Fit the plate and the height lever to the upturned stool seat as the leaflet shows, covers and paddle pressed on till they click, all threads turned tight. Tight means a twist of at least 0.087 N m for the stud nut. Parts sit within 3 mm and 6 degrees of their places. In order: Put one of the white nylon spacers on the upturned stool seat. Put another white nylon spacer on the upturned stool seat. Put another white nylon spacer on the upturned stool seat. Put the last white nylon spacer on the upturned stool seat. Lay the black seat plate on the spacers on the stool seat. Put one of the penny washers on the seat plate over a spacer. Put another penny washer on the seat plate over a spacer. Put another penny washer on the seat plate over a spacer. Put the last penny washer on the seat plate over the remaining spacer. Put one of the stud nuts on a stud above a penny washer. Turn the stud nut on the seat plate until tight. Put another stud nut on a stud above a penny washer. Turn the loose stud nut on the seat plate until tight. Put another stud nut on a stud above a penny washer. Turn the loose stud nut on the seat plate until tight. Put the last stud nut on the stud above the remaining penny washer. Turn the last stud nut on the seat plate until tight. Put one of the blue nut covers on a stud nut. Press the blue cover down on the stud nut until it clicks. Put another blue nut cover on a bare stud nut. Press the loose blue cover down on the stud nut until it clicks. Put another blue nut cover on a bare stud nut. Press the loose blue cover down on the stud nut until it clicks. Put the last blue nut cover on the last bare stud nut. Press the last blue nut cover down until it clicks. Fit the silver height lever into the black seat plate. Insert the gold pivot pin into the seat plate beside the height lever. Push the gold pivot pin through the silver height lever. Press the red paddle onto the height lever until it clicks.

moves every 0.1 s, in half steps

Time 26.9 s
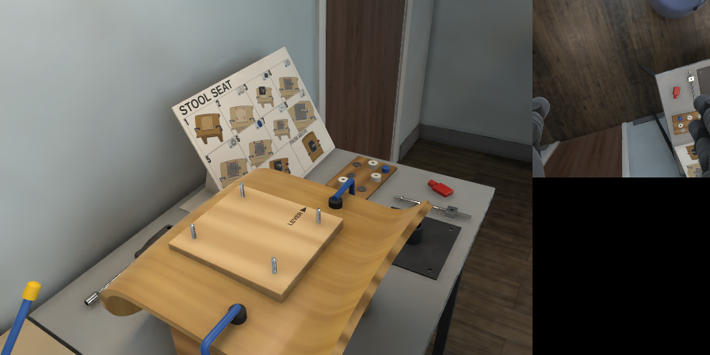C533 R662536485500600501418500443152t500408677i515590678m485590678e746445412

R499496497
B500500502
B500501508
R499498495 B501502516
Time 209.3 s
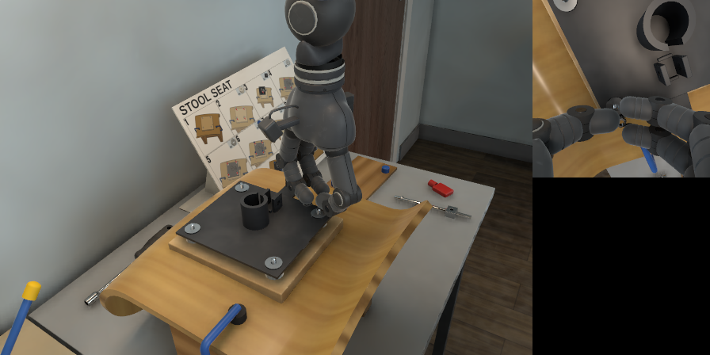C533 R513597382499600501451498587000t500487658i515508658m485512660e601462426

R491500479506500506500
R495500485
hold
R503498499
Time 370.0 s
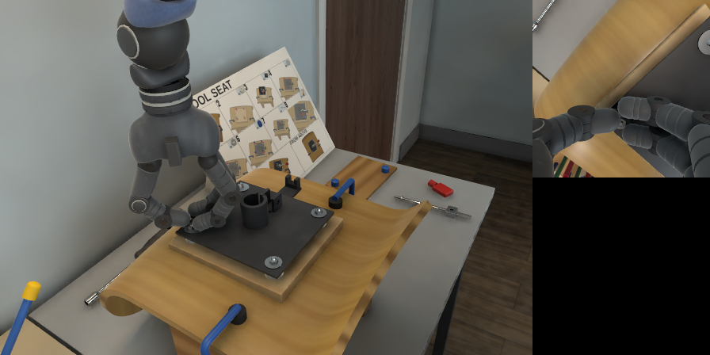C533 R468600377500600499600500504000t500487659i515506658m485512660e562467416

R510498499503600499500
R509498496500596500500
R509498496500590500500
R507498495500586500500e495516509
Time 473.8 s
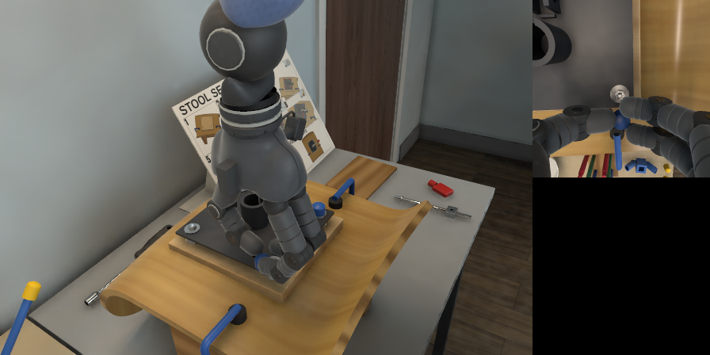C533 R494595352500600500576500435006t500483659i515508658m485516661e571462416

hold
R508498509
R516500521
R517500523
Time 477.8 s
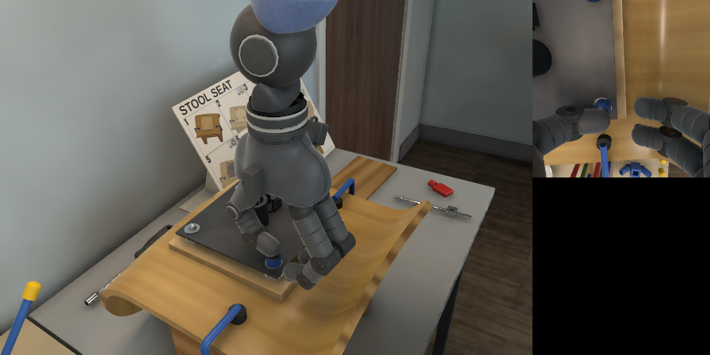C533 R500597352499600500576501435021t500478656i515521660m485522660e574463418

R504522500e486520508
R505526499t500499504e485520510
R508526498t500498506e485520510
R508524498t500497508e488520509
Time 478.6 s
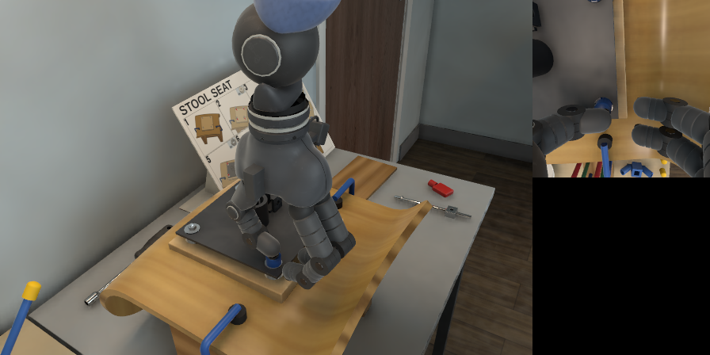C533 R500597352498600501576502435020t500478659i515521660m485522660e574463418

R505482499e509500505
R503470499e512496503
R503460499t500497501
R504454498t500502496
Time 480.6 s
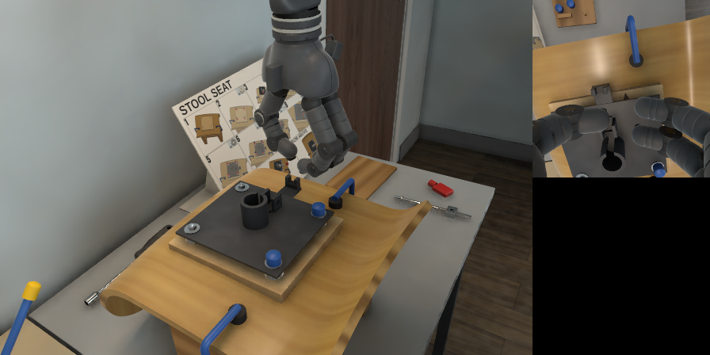C533 R508586394500600499566499425022t500477658i515522660m485522660e606466430

R522504607503512499500
R522510607503512499500
R521518604504512500500
R520526602504512500500e522508506
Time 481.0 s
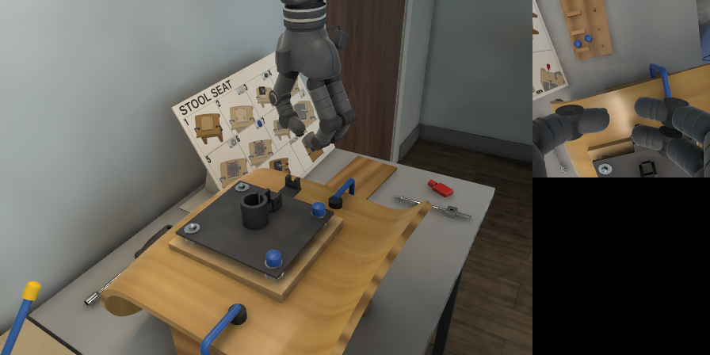C533 R512590416500600499560499420022t500477658i515522660m485522660e616468432

R520540597503512499500e513514510
R520554590503512499500
R515570578503512499500
R513582565503512502500
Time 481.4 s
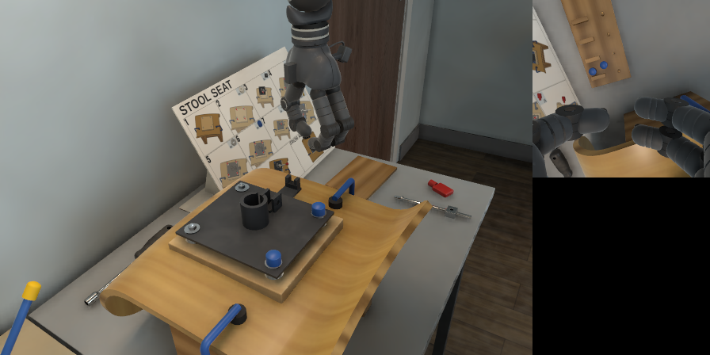C533 R515601433501600499553499415022t500477658i515522660m485522660e618472435

R511594550503512502500
R510600535502512501500
R507602527503512499500
R507600525503512499500
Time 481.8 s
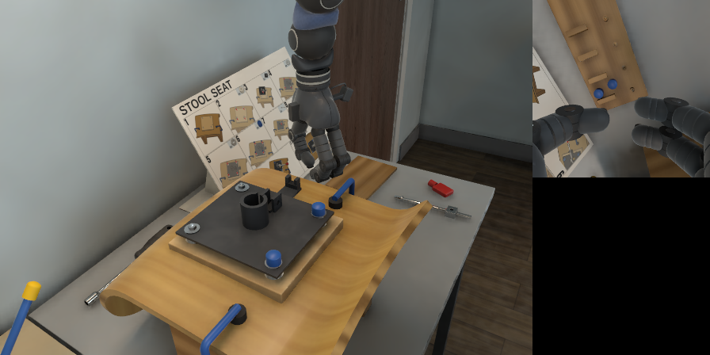C533 R517622442501600499545499411022t500477658i515522660m485522660e614483441

R508588523502512501500
R506574517503510502500
R506556510
R504540505502502501500
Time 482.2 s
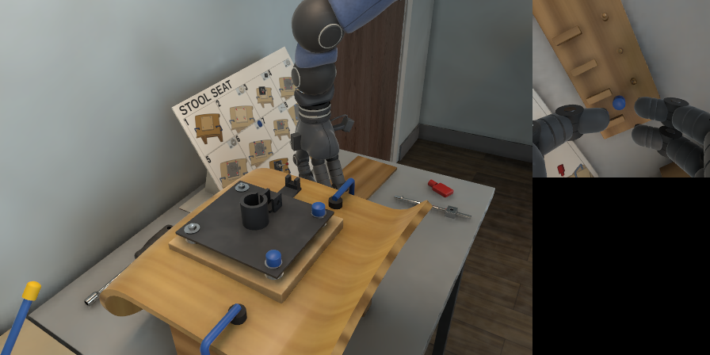C533 R518641446501600500539500408022t500477658i515522660m485522660e609491446

R502520501
hold
hold
R503496499
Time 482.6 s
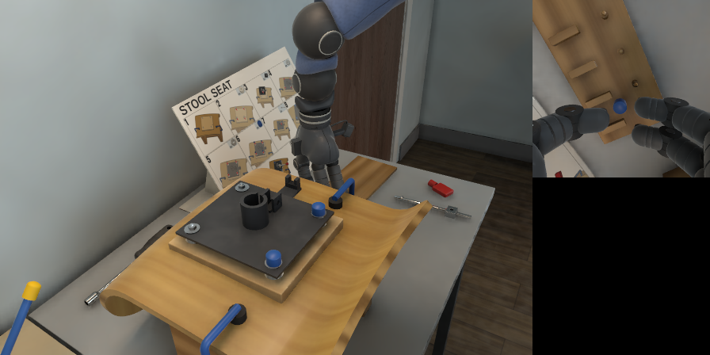C533 R518643447501600501539500408022t500477658i515522660m485522660e608493446

hold
hold
R498512499
R498530499499500502500
R498538499
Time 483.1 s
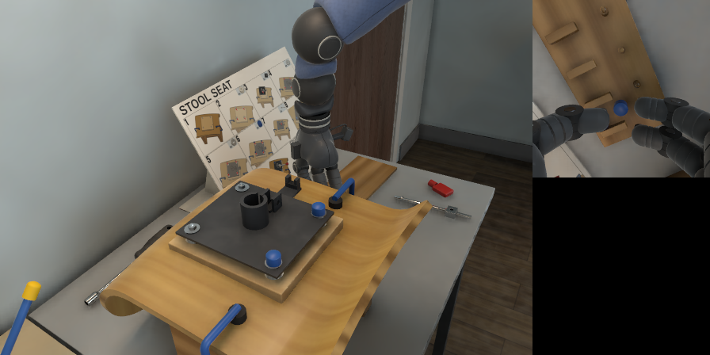C533 R517646447500600500539500408022t500477658i515522660m485522660e607495447

R500534500
R501526498
R502518497
R504508498
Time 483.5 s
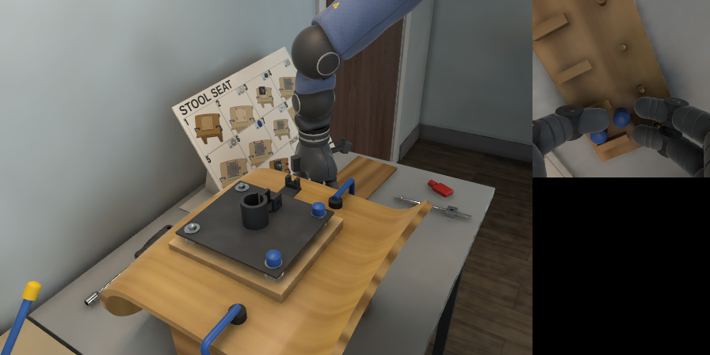C533 R517653447500600500539500408022t500477658i515522660m485522660e604498448

R503500499
hold
hold
Rt500504500i500496500m500496500
Rt500505500i500495500
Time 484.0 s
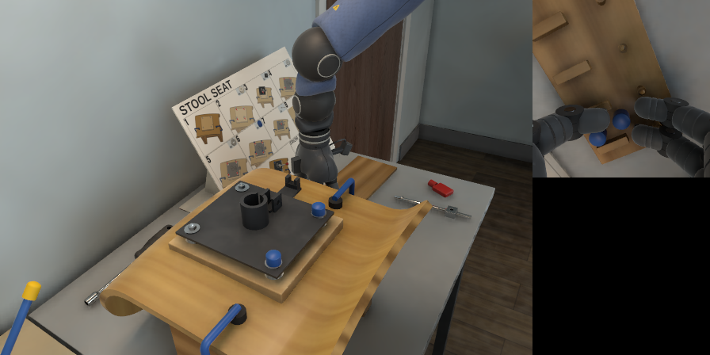C533 R517653447500600500539500408021t500478658i515521660m485521660e604498448

Rm500496500
Rt500503500i500495500m500496500
Rt500503500i500495500m500496500
Ri500495500m500496500
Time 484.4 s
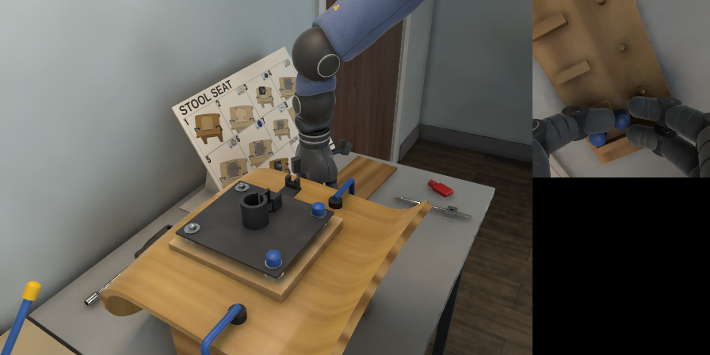C533 R517653447500600500539500408010t500483658i515515660m485516660e604498448

Rt500498500i500495500m500501500
Ri500495500m500501500
Ri500495500
Rt500501500i500501500m500499500
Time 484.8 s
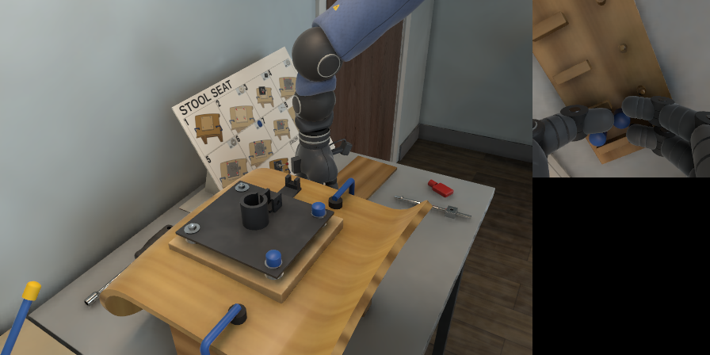C533 R517653447500600500539500408009t500481658i515510660m485517660e604498448

Rt500504499i500500499m500497499
Rt500506498i500499498m500496498
hold
Ri500498499m500496498
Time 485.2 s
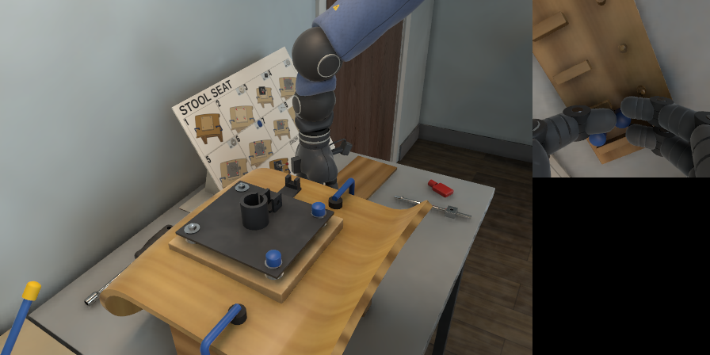C533 R517653447500600500539500408006t500484658i515509659m485516660e604498448

R501494498
R501482498
R501466498m500495498
R495448497
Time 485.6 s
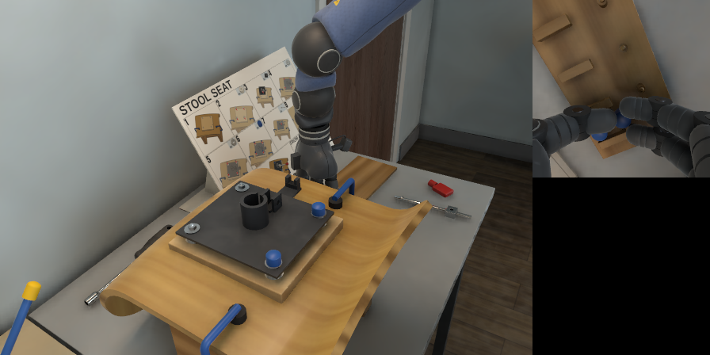C533 R517650447500600500539500408005t500484658i515507658m485516660e605496448

R489432496
R480416495
R473404494
R471396495
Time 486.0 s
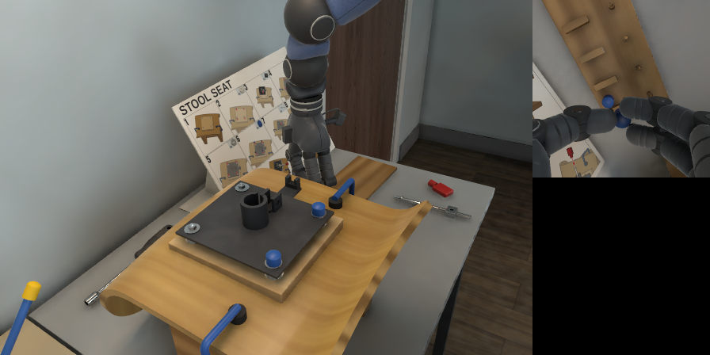C533 R513633446500600500539500408005t500484658i515507658m485516660e608490445

R471392495
R470392492e495476488
R467392490
R463396481
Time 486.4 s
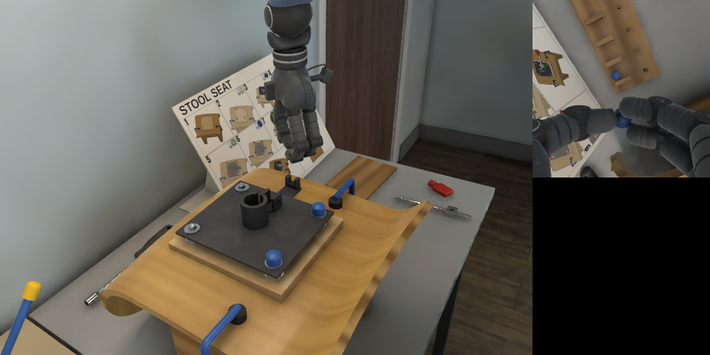C533 R507613445500600500539500408005t500484658i515507658m485516660e609482441

R460402470
R455412454
R453422438
R450442423
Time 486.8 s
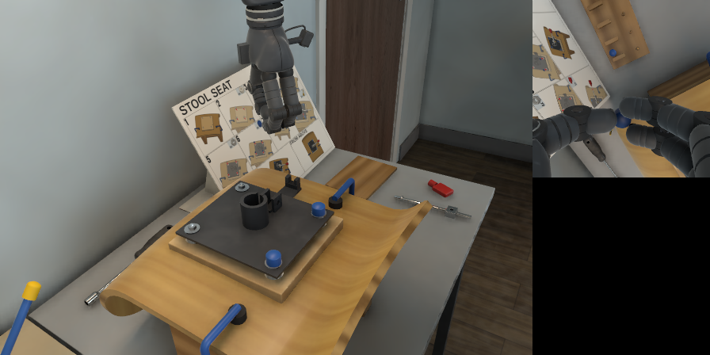C533 R496591436500600500539500408005t500484658i515507658m485516660e603476437

R449458413
R451476405
R452490403
R454500400e434506487
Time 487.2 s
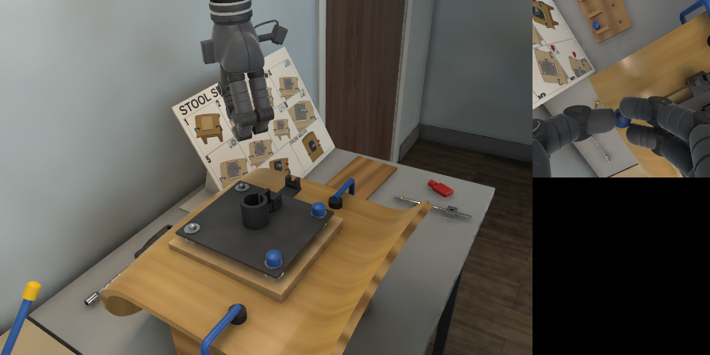C533 R484586416500600501539501408005t500484658i515507658m485516660e591475433

R458508397e431506483
R459512398
R459514398
R458514400
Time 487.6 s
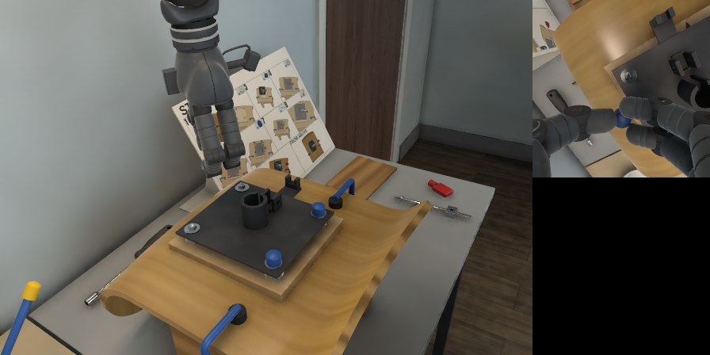C533 R475588395500600501539501408005t500484658i515507658m485516660e576474428

R461514404
R465512413
R471512426
R482516448
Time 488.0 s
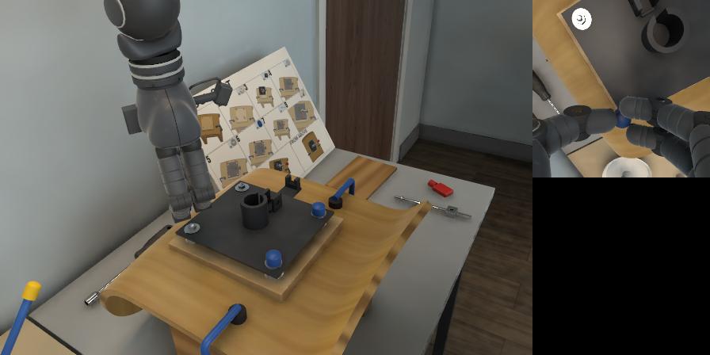C533 R466592376500600501539501408005t500484658i515507658m485516660e561472420

R490520469
R496512486
hold
R503498499
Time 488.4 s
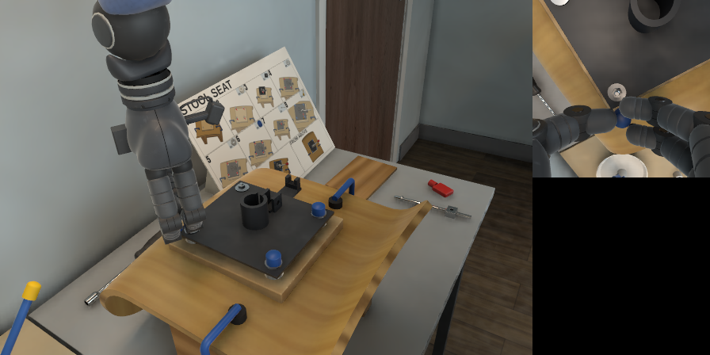C533 R464595372500600500539500408005t500484658i515507658m485516660e558473419

hold
hold
hold
R514498508
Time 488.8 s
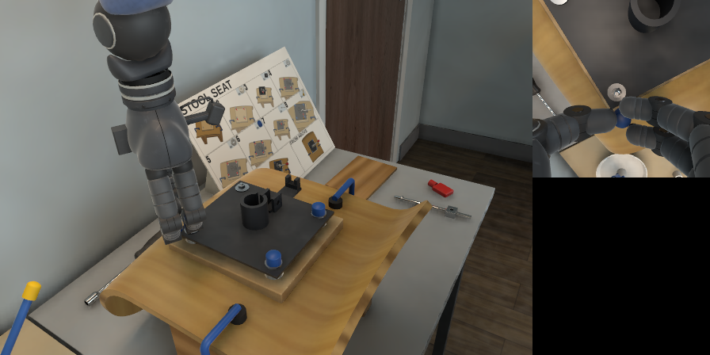C533 R464595372500600500539500408005t500484658i515507658m485516660e558474419

R524498518
R526498519
R521500512
R511502504
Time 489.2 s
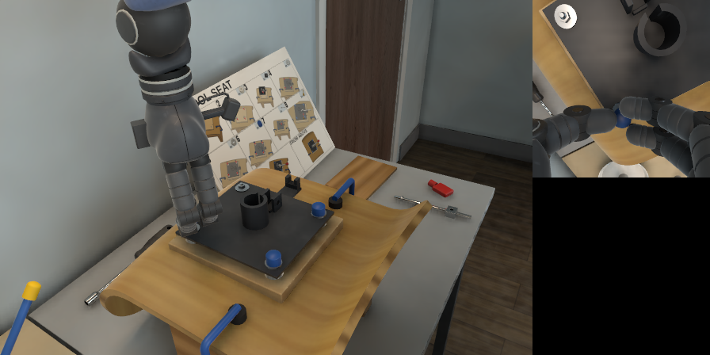C533 R469596376499600500539500408005t500484658i515507658m485516660e563475423

R504502500
R503502499
R503502499
R503502499
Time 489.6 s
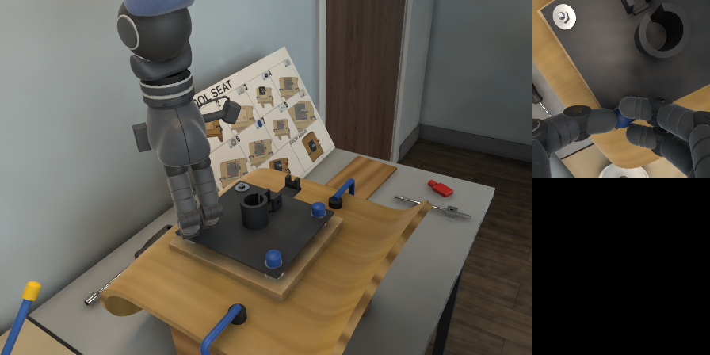C533 R469597376500600500539500408005t500484658i515507658m485516660e563476423

R503502499
hold
hold
hold
Rt500502499m500497498
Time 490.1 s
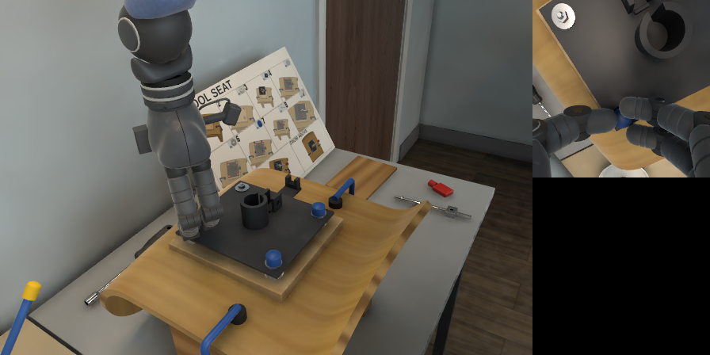C533 R469598376500600500539500408005t500484658i515507658m485516660e562476424

Rt500499500m500499500
Rt500498500i500502500m500502500
Rt500497500i500503500m500503500
Rt500496500i500505500m500505500
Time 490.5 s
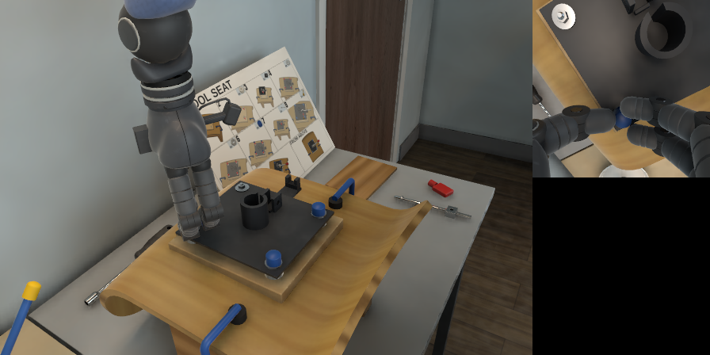C533 R469598376500600500539500408008t500482658i515509658m485518660e562476424

Rt500495500i500511501m500505500
Rt500496500i500511502m500503500
Rm500501500
hold
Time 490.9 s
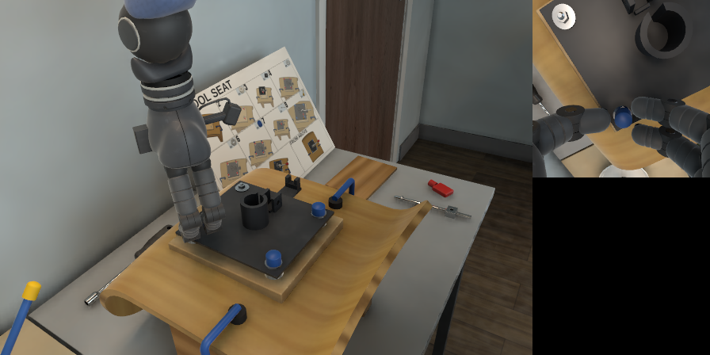C533 R469598376500600500539500408021t500478658i515520659m485522660e562476424

hold
R504494498
R504490498
R504484498
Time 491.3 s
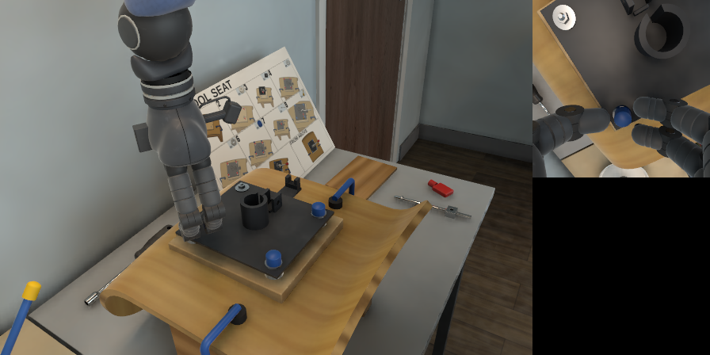C533 R469597376500600500539500408021t500477658i515521660m485522660e563476424

R501480498
R502482492
R506490481
R508498474
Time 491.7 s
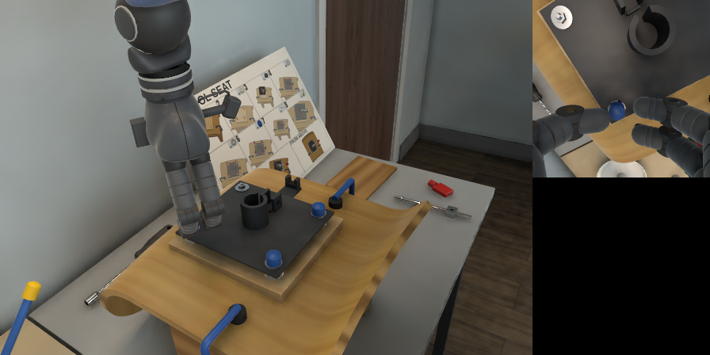C533 R469594373500600500539500408021t500477658i515521660m485522660e563474423

R507500472
R507502476
R505504487
R502508497
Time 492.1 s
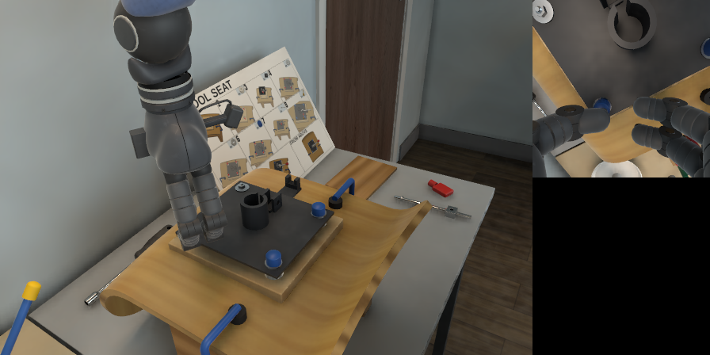C533 R470596370500600500539500408021t500477658i515521660m485522660e561474421

R503512499
R503512499
R504518498t500499502
R504524498
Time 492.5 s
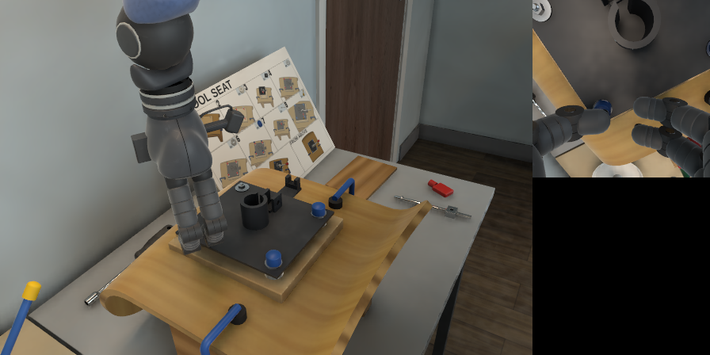C533 R470597370499600501539501408021t500478655i515521660m485522660e560475422

R504526498t500498504
R504526498t500498506
R505526496
R505520496t500497508
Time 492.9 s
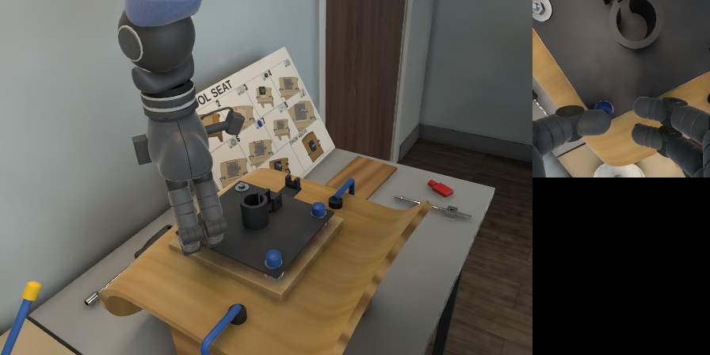C533 R470598370498600502538502408020t500478654i515521660m485522660e560475421

R505510496t500497509
R505500496t500496509
R505492496t500496509
R504482498t500495507
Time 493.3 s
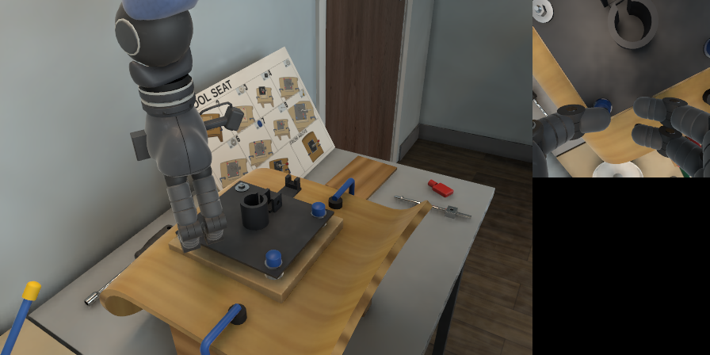C533 R470596370499600501539501408021t500477661i515521660m485522660e561474421

R502470497
R504458498t500497502
R504452498t500501496
R505464499t500503495
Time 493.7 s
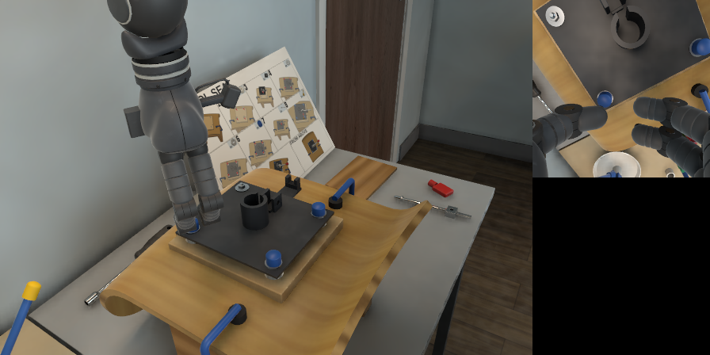C533 R470589370499600500539500408025t500474663i515521660m485522660e563471420

R503482499t500503495
hold
hold
hold
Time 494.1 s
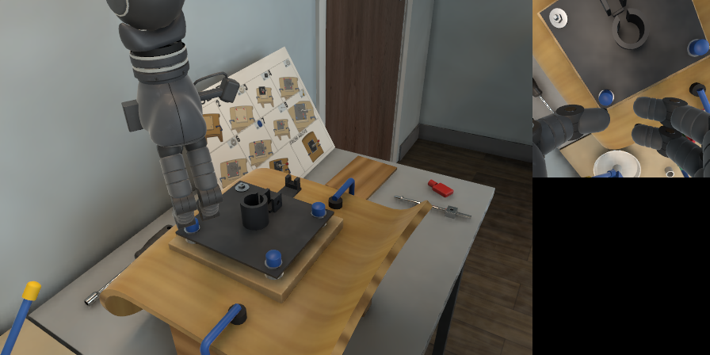C533 R470587370500600500539500408021t500477658i515521660m485522660e564470420

hold
hold
hold
R508492509t500499500i500501500
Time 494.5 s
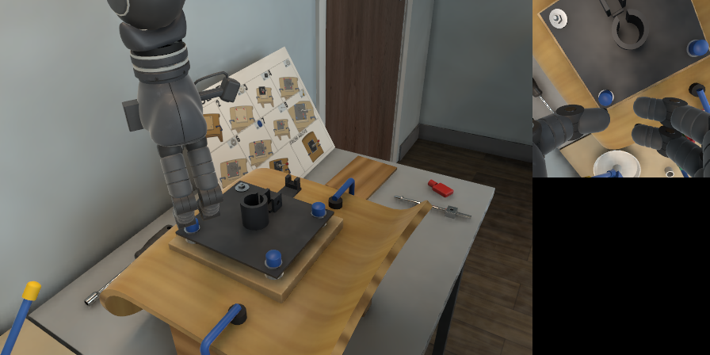C533 R470587370500600500539500408022t500477658i515521660m485522660e564470420

R516486525
R525488544
R535494559e542508527
R541498574e556484511
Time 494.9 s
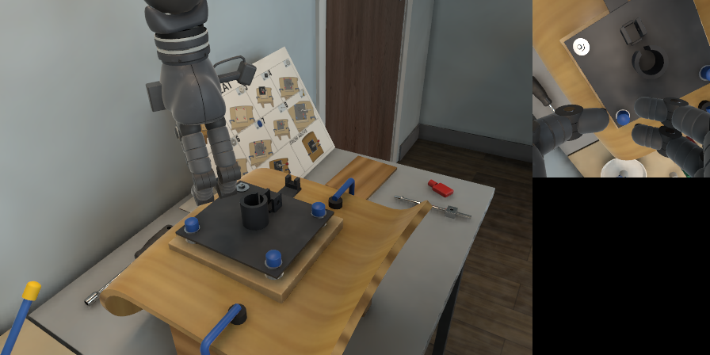C533 R476586381500600499539499408023t500476658i515522660m485522660e572472425

R544496583e561480510
R548494590
R550496593
R549498595
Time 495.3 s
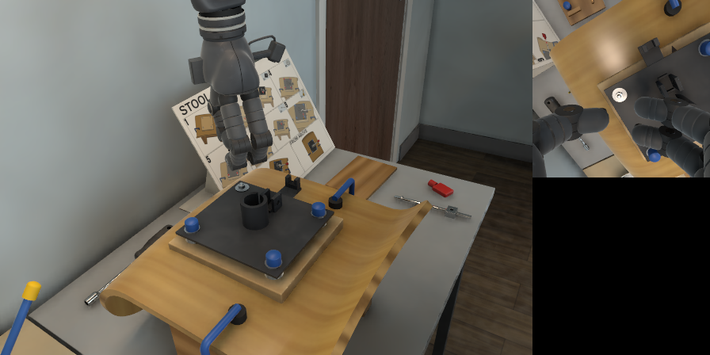C533 R485586401499600499539499408023t500476658i515522660m485522660e587470429

R549500595
R548504592
R548510592
R547520591e539504509
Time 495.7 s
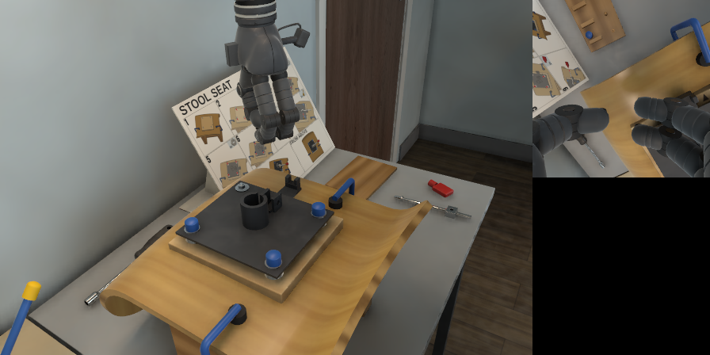C533 R495588421499600499539499408023t500476658i515522660m485522660e601472433

R546532589
R544546580
R541558574
R534574561
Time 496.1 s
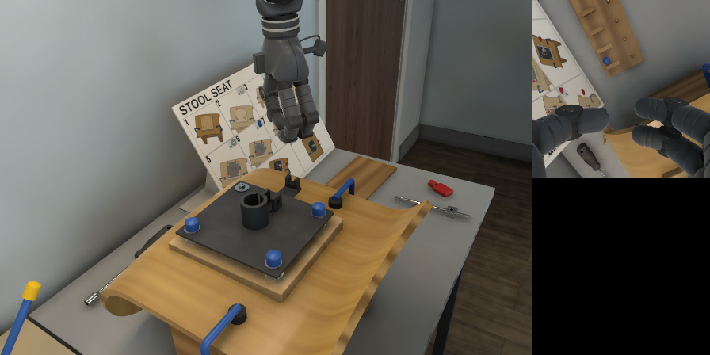C533 R504600439500600499539499408023t500476658i515522660m485522660e609474436

R528584548
R521592535
R516596525
R513598521
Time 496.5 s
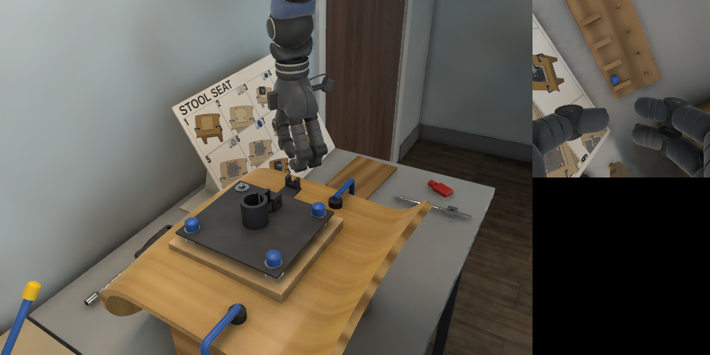C533 R508621446500600499539499408023t500476658i515522660m485522660e608483441

R513592521
R512582519
R509570512
R508554507
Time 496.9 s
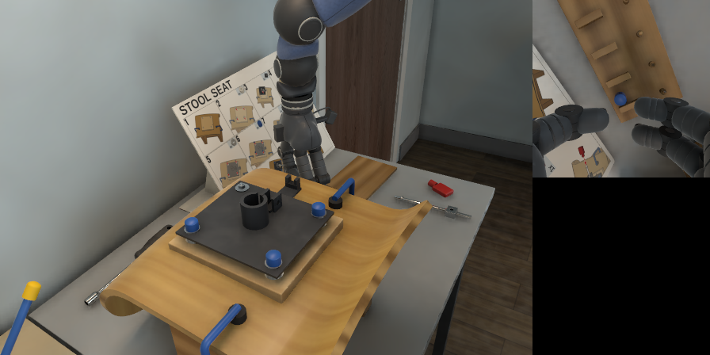C533 R510639450500600500539500408023t500476658i515522660m485522660e604492445

R506540501
R504518500
hold
R501496498
hold
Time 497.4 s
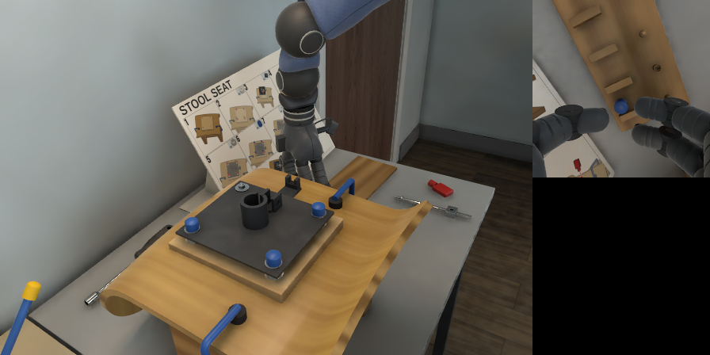C533 R510643450500600500539500408023t500476658i515522660m485522660e602494446

hold
R501514498
R501530498
R501536498
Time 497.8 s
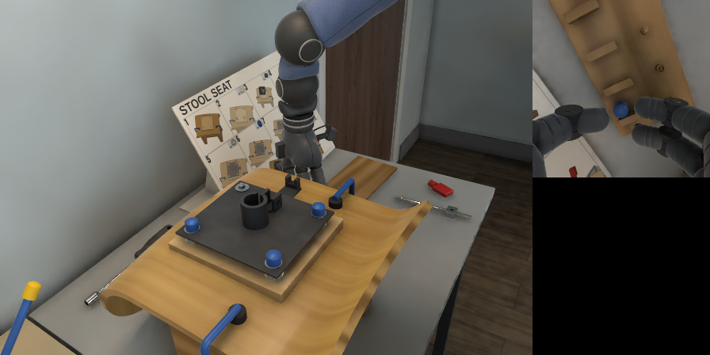C533 R510648450500600500539500408023t500476658i515522660m485522660e601496447

R501532498
R501526498
R501518498500500500500
R503506499
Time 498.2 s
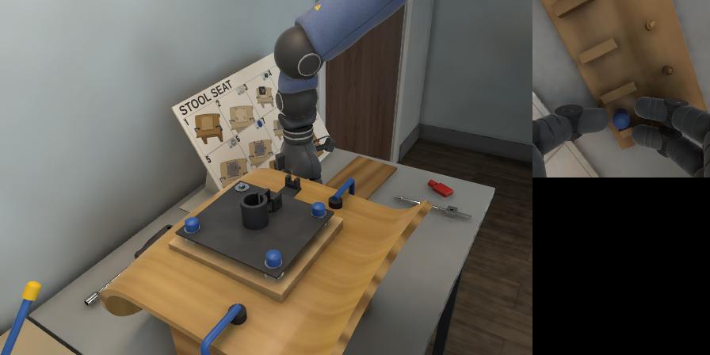C533 R510653450500600500539500408023t500476658i515522660m485522660e598500448

hold
hold
Rt500505500i500495500m500495500
hold
